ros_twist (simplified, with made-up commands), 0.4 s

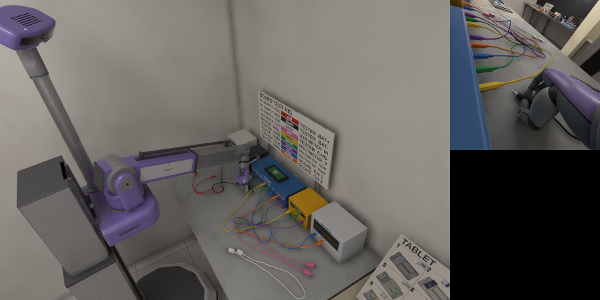R 654 -4 -3, 17 -23 -96, -80 -59 0, 0, tips 17 37 104, 19 56 102, 7 33 79, -8 29 72, -16 31 62. Base. Camera 27 -977 1098, 38 73 -57, 84 -53 -12

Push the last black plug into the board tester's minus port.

twist: {linear: {x: -0.010, y: 0.015, z: 0.056}, angular: {x: 0.00, y: 0.00, z: 0.00}}
gripper: {position: 0.000}
thumb: {thumb_x: -0.001, thumb_y: 0.001, thumb_z: -0.002}
index: {index_x: 0.000, index_y: 0.000, index_z: 0.000}
middle: {middle_x: 0.000, middle_y: -0.003, middle_z: -0.012}
ring: {ring_x: 0.001, ring_y: -0.003, ring_z: -0.011}
little: {little_x: -0.001, little_y: -0.001, little_z: -0.006}
cmd_vel: {linear: {x: 0.000, y: 0.000}, angular: {z: 0.000}}
